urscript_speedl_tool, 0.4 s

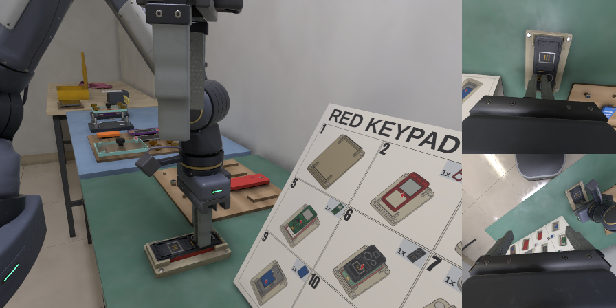R -37 49 274, 0 100 0, 0 0 100, 110. L -40 301 471, 0 100 0, -47 0 88, 8. Base. Camera 336, 1 31 95, 100 -3 0

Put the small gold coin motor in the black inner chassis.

speedl(in_tool([0.000, 0.000, 0.000, 0.00, 0.00, 0.00]), a=5) # right
rq_move(0) # right
speedl(in_tool([0.001, -0.004, 0.003, 0.00, 0.00, 0.00]), a=5) # left
rq_move(241) # left
set_base([0.000, 0.000, 0.000])
